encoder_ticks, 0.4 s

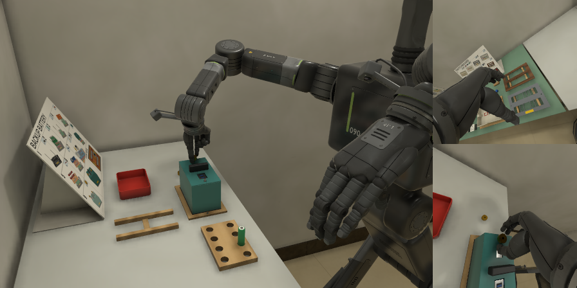R joints 106 52 -117 102 88 -109 165, 399 -373 125, 0 1 -100, -49 -87 0, 32, tips 15 23 124, 23 70 125, 6 71 125, -10 40 66, -22 39 60. L joints 89 62 -50 118 77 -102 48, 418 282 339, 0 0 -100, -100 0 0, 96, tips 15 12 123, 21 -106 124, 4 -106 125, -13 -107 122, -28 -104 102. Torso joints 354. Base. Camera 751 561 627, -38 -82 -42, -91 42 0
3255,2644,713,3205,3044,804,3926,32,15,23,124,23,70,125,6,71,125,-10,40,66,-22,39,60,3055,2756,1480,3393,2923,888,2599,96,15,12,123,21,-106,124,4,-106,125,-13,-107,122,-28,-104,102,354,0,0,2048

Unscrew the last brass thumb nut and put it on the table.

3255,2644,713,3205,3044,803,3925,22,15,28,124,23,66,125,6,66,125,-10,40,65,-21,39,60,3055,2756,1480,3393,2923,888,2599,96,15,12,123,21,-106,124,4,-106,125,-13,-107,122,-28,-104,102,354,0,0,2048
